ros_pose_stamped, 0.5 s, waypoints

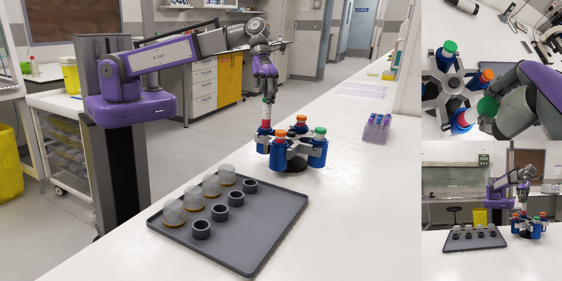R 576 310 214, 1 1 -100, 90 -43 0, 27, tips 15 26 122, 23 67 123, 6 68 123, -8 29 64, -17 31 56. Base. Camera 1284 -375 454, -78 51 -37, 55 84 0
pose: {position: {x: 0.5762, y: 0.3098, z: 0.2137}, orientation: {x: -0.846, y: -0.533, z: -0.005, w: 0.003}}
gripper: {position: 0.0270}
thumb: {thumb_x: 0.0148, thumb_y: 0.0257, thumb_z: 0.1217}
index: {index_x: 0.0235, index_y: 0.0673, index_z: 0.1231}
middle: {middle_x: 0.0062, middle_y: 0.0681, middle_z: 0.1230}
ring: {ring_x: -0.0076, ring_y: 0.0289, ring_z: 0.0639}
little: {little_x: -0.0171, little_y: 0.0306, little_z: 0.0563}
base: {forward: 0.0000, left: 0.0000, turn_left: 0.000}

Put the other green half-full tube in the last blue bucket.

pose: {position: {x: 0.5759, y: 0.3100, z: 0.1473}, orientation: {x: -0.846, y: -0.533, z: -0.005, w: 0.003}}
gripper: {position: 0.0120}
thumb: {thumb_x: 0.0153, thumb_y: 0.0390, thumb_z: 0.1178}
index: {index_x: 0.0226, index_y: 0.0608, index_z: 0.1220}
middle: {middle_x: 0.0060, middle_y: 0.0605, middle_z: 0.1209}
ring: {ring_x: -0.0078, ring_y: 0.0292, ring_z: 0.0628}
little: {little_x: -0.0165, little_y: 0.0305, little_z: 0.0576}
